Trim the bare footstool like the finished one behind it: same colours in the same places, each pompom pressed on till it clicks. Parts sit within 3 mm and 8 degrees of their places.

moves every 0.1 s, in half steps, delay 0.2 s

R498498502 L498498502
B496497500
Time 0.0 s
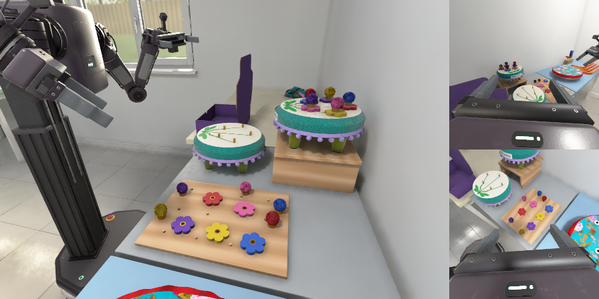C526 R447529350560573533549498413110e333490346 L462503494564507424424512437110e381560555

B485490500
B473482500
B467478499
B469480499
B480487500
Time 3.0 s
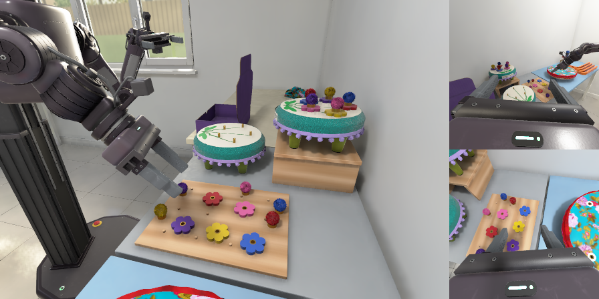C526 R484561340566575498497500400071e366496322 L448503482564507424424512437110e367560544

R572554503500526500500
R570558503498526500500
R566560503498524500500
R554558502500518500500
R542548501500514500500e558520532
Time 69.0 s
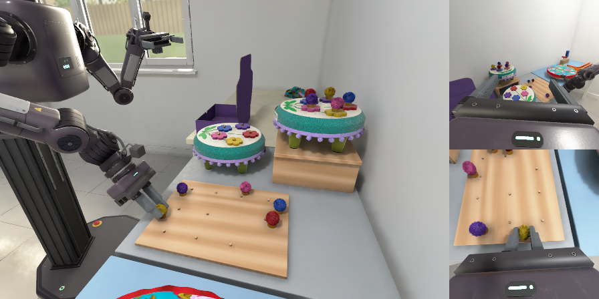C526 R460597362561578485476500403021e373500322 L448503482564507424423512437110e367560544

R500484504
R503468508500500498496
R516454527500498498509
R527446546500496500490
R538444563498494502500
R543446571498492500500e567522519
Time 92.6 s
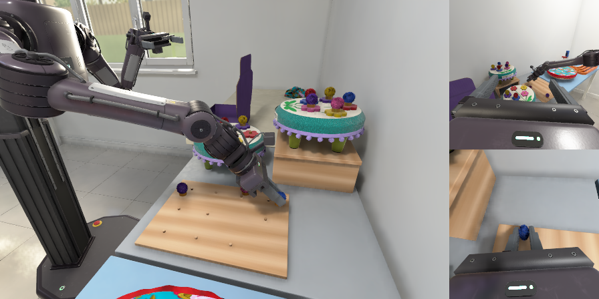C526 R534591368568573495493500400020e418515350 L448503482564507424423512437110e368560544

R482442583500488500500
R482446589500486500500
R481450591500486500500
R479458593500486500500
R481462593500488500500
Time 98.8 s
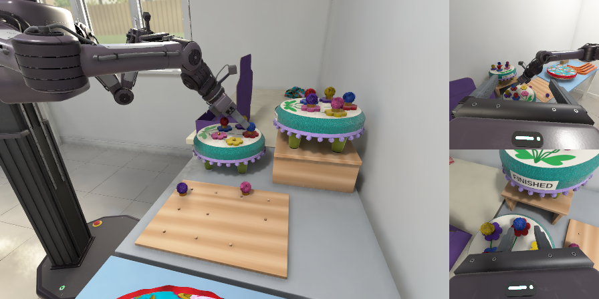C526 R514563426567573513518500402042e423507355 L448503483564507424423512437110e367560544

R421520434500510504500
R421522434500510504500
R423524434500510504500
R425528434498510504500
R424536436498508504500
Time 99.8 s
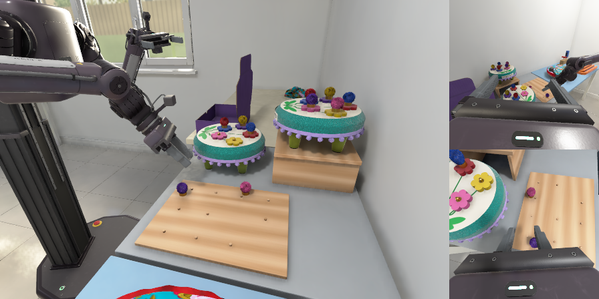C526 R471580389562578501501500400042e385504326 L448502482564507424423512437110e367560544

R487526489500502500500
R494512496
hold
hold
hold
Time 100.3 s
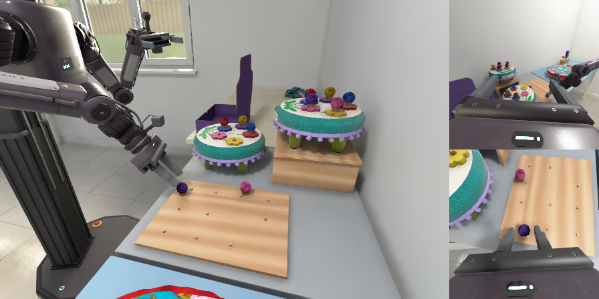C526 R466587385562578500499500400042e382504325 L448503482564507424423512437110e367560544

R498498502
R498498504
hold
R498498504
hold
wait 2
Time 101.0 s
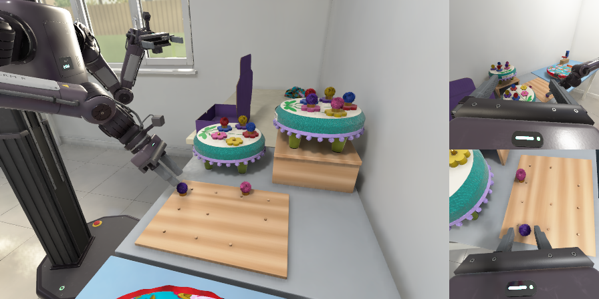C526 R466587386562578500499500400042e383504325 L448503482564507424423512437110e367560544

R506512500
R512526501
R512530501500498500500
R508528501
R504524500
R500518500500500498474
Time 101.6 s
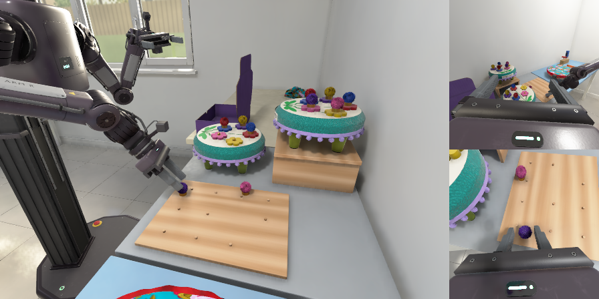C526 R469592386562579500500500400042e385506326 L448503483564507424423512437110e367560544

R498510502
R498506502e510498503
hold
hold
hold
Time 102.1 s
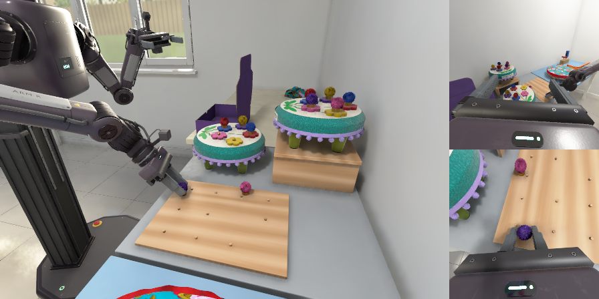C526 R469597386562578500500500400029e387507327 L448503482564507424423512437110e367560544

hold
hold
R498500500500500500495
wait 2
R498484500
R500466504
R507444515
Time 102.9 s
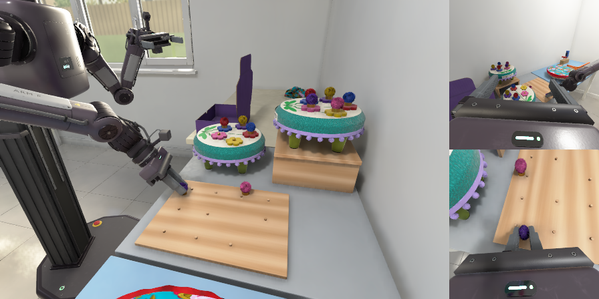C526 R469597386562578500500500400019e386507326 L448503483564507424423512437110e368560544

R512428525500498500500
R519422539498494502500
R528422552498490500500
R536426563500488500500
R537436569500486500500
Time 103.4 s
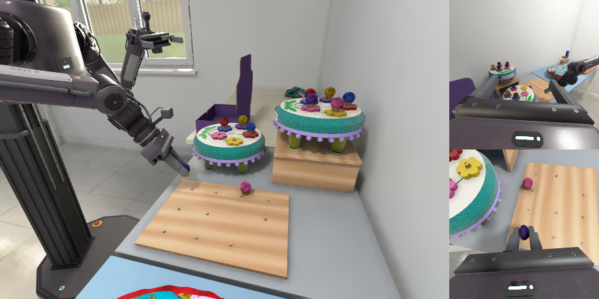C526 R472582391562578502503500400019e389505327 L448502482564507424423512437110e368560544

R541446575500486500500
R544454581500486500500
R546466586500486500500e572498555
R546478586500488500500e568500559
R539494575500490498500e554506558
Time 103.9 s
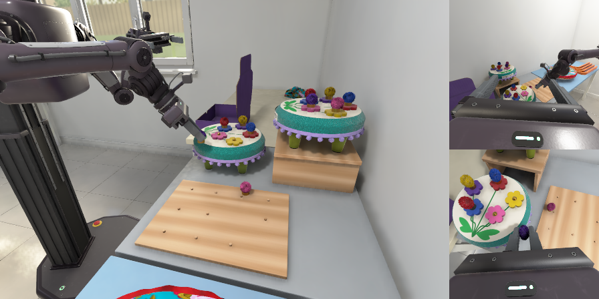C526 R485564413561578511517500401019e411505341 L448503482564507424423512437110e367560544

R532506560500492498500e541506549
R521510540
R511512521
R501508508
hold
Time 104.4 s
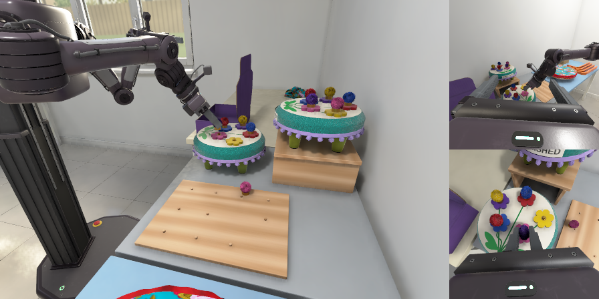C526 R495565430560578515524500403021e421506352 L448503483564507424423512437110e367560544

R498498498500500500490
R498498498500500500490
R498498500500500500490
hold
hold
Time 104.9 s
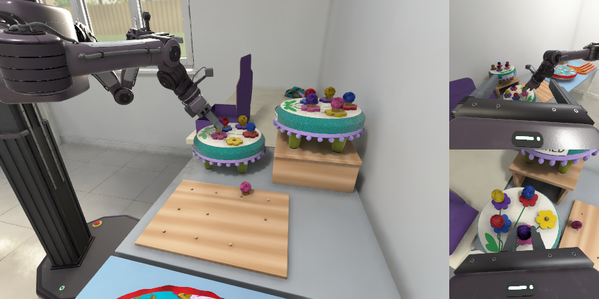C526 R495565430560578515524500403027e421507352 L448503483564507424423512437110e367560544

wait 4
R498498498
R498498496
hold
hold
hold
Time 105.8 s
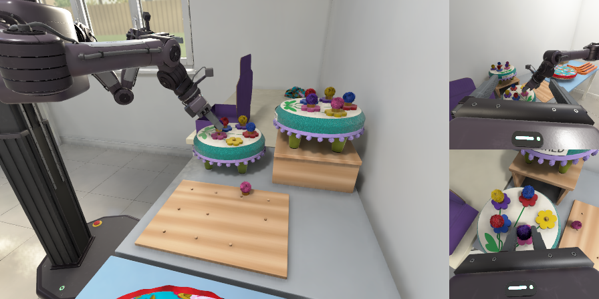C526 R495565430560578515524500403028e421507352 L448503483564507424423512437110e367560544

R498502502
R496504502
R496506500
R498506500
R498508500
R498510500
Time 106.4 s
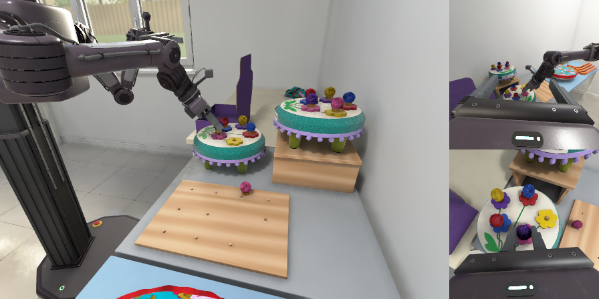C526 R495566430560578515524500403029e421507352 L448503483564507424423512437110e367560544

R498510500
R498512500
R498512500
R496516498
R496512498
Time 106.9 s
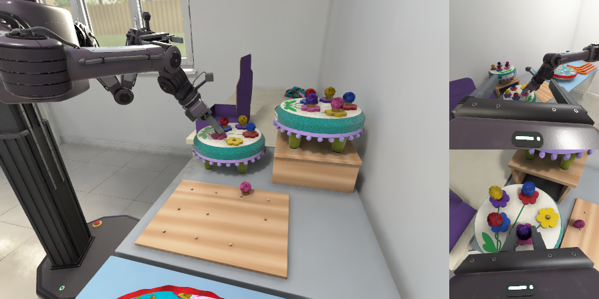C526 R495569430561578515524500403029e420508352 L448502483564507424423512437110e367560544

R498504500
R496498500
R496494500
hold
hold
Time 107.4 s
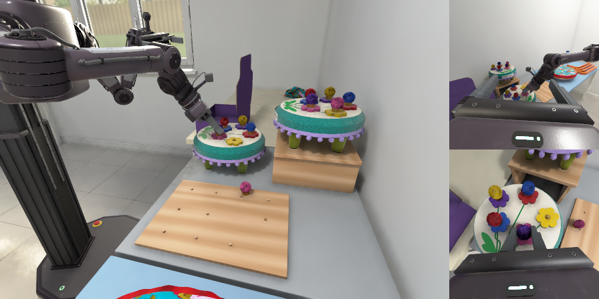C526 R495569430561578515524500403029e420508352 L448503483564507424423512437110e367560544

R498496500500498502513
hold
R498498500
hold
hold
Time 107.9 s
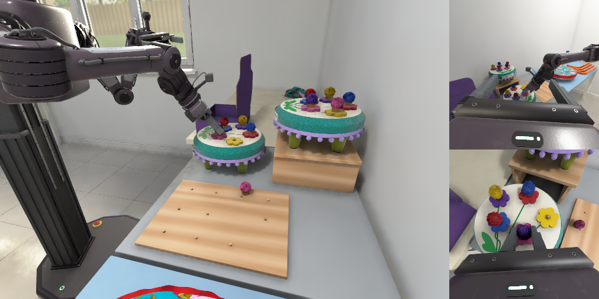C526 R495569430561578515524500403029e420508351 L448502483564507424423512437110e367560544

hold
hold
hold
R490478497
R484454493500502500500
R490438477
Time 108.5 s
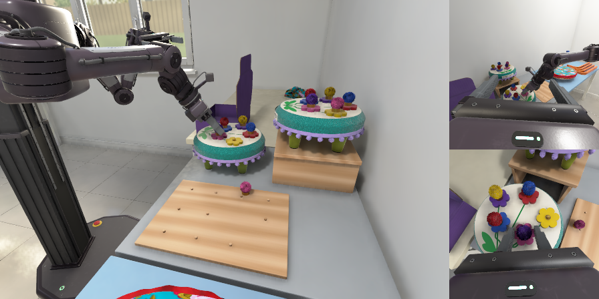C526 R495569430560579515525500403042e420508352 L448503483564507424423512437110e367560544

R501436458500504498500
R515464431500508498500
R528500412500510498500
R537528408500510498500
R536542412500512496500
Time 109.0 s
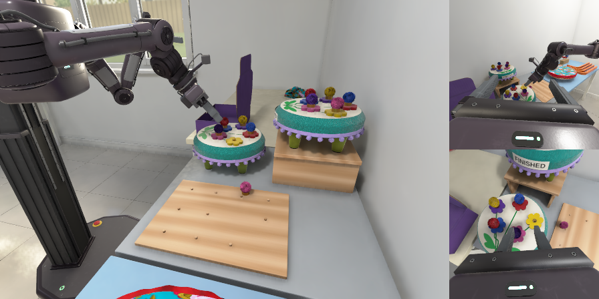C526 R495556420561578513521500402042e416503346 L448503483564507424423512437110e367560544

R534550420500512496500
R534556424500512496500
R533566430500512496500
R531570438500510496500e496514500
R523568454500508498500
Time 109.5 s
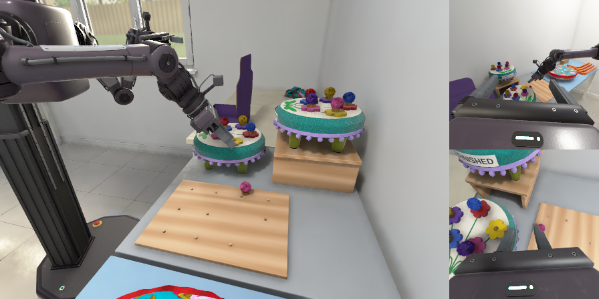C526 R506570395565576506509500400042e407508338 L448503483564507424423512437110e367560544

R516558471500506498500
R507544486
R502524496
R498510500
R498502502
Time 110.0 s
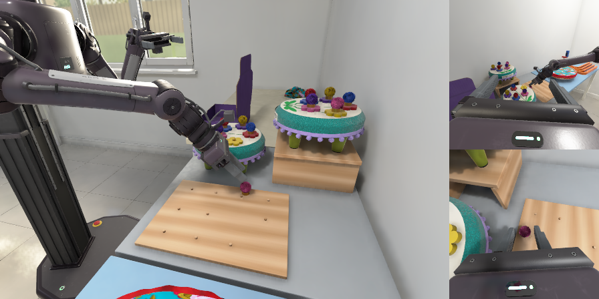C526 R512586385566575502503500400042e407511339 L448503482564507424423512437110e368560544

hold
hold
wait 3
R498496502
hold
R498498502
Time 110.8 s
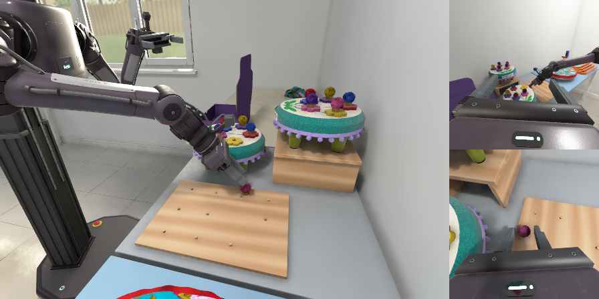C526 R512587385566575502503500400042e407512339 L448503482564507424423512437110e368560544

hold
hold
R504512502
R510524503
R510530501
R508528501
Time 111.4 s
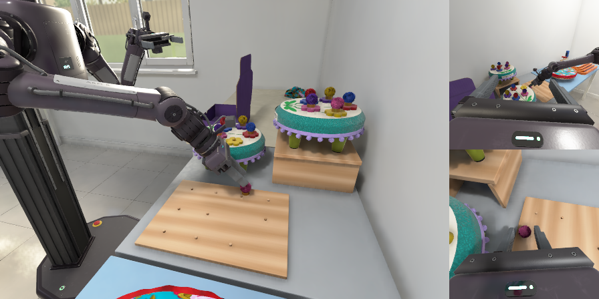C526 R513590385566575502503500400042e409513341 L448503482564507424423512437110e368560544

R504522502
R500518502500500500475
R498512500
R498506500
hold
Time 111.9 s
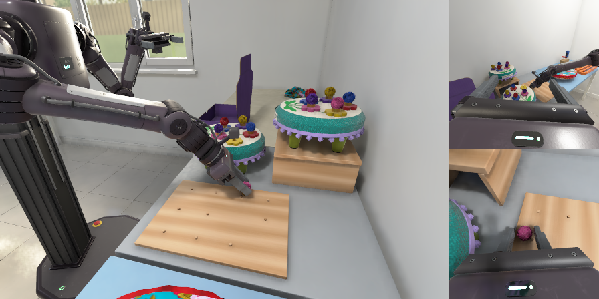C526 R515597385566575502503500400042e410516343 L448503483564507424423512437110e368560544

hold
hold
hold
R498498500500500498494
hold
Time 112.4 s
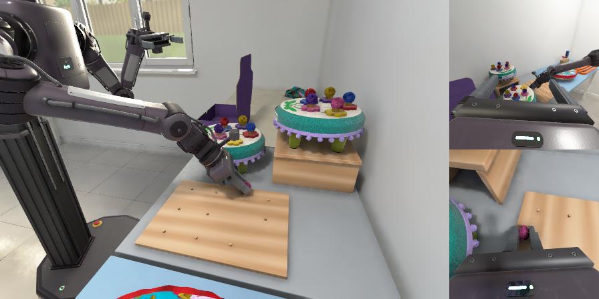C526 R515597385566575502503500400020e410516343 L448503483564507424423512437110e368560544

hold
R498484502
R498468502
R496446504
R494432506
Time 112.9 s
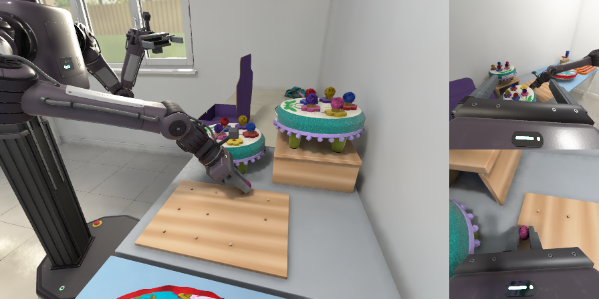C526 R515595385566575502503500400019e410515342 L448503482564507424423512437110e368560544

R493418512500498502500
R490414521500494502500
R488414531500492500500
R487420541500490500500
R486430557500490500500e519478513
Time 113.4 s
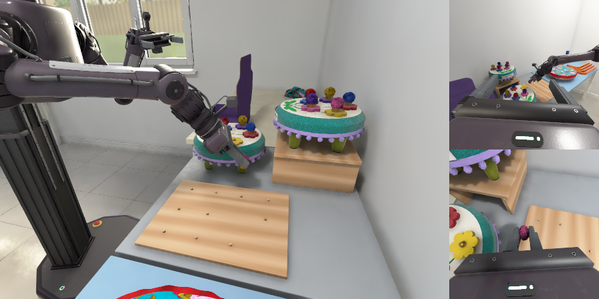C526 R513572390566575505507500400019e408508339 L448503482564507424423512437110e368560544

R485444571500492500500e528484524
R484464581500492500500e532494528
R484486585500492500500e535500537
R487506573500492500500
R488522555
